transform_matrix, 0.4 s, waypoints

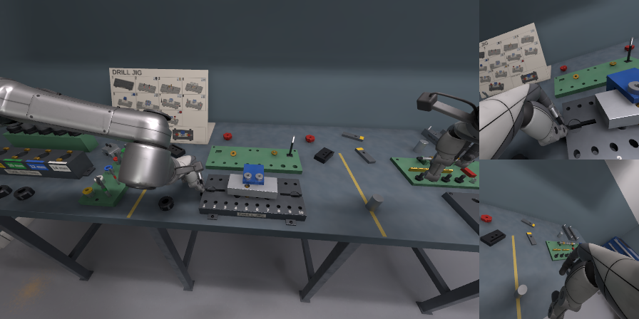R 461 -382 191, 0 -1 -100, 71 -71 0, 20, tips 16 25 122, 17 76 123, 7 47 80, -11 43 71. L 499 155 48, 9 -28 -96, -97 -23 -2, 0, tips 17 -39 134, 17 -59 136, 7 -48 69, -11 -46 61. Base. Head 5 40. Camera 139 7 465, 76 7 -65, 9 -100 0
right matrix: 0.708 0.707 -0.004 0.461 0.706 -0.708 -0.009 -0.382 -0.009 0.003 -1.000 0.191; gripper: 0.020; thumb: 0.016 0.025 0.122; index: 0.017 0.076 0.123; middle: 0.007 0.047 0.080; ring: -0.011 0.043 0.071
left matrix: 0.213 -0.973 0.090 0.499 -0.933 -0.229 -0.278 0.155 0.292 -0.025 -0.956 0.048; gripper: 0.000; thumb: 0.017 -0.039 0.134; index: 0.017 -0.059 0.136; middle: 0.007 -0.048 0.069; ring: -0.011 -0.046 0.061
base: 0.000 0.000 0.000
head: 0.086 0.699

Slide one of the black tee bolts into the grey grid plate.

right matrix: 0.708 0.706 -0.004 0.461 0.706 -0.708 -0.008 -0.382 -0.008 0.003 -1.000 0.190; thumb: 0.015 0.025 0.122
left matrix: 0.217 -0.969 0.118 0.498 -0.915 -0.244 -0.320 0.149 0.339 -0.039 -0.940 0.048; thumb: 0.017 -0.047 0.132; index: 0.018 -0.052 0.133
